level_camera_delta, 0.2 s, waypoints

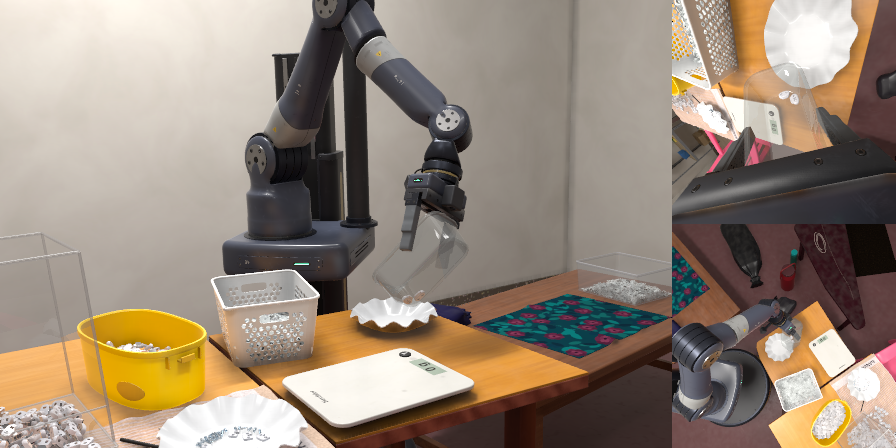R 138 245 1072, -26 88 -40, 65 46 60, 90. Camera 389, -1 18 98, 100 4 0

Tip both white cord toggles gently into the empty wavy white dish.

R490503509483510492497
